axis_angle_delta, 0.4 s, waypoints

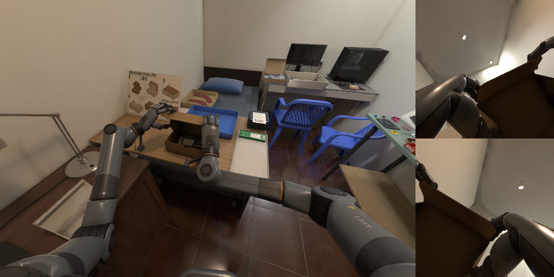R 626 47 180, 94 1 -33, 33 1 94, 66, tips 18 7 123, 27 89 125, 6 88 124, -16 88 121. L 676 236 184, 66 -63 -40, -29 28 -92, 65, tips 18 -7 124, 27 -88 125, 6 -88 124, -16 -88 121. Base. Head 5 42. Camera 133 7 554, 74 7 -67, 9 -100 0

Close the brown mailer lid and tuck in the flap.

right position: -4.3 0.8 -2.9; rotation: 0.00 1.00 0.01 10.8; gripper: 6.4; thumb: 0.0 0.0 0.1; index: 0.0 -0.2 0.0; middle: 0.0 -0.1 0.0; ring: 0.0 0.0 0.0
left position: -4.4 1.2 -3.1; rotation: 0.70 0.72 -0.01 8.1; gripper: 6.4; thumb: 0.1 -0.1 0.0; index: 0.0 0.0 0.0; middle: 0.0 0.0 0.0; ring: 0.0 0.0 0.0
base: 0.0 0.0 0.0
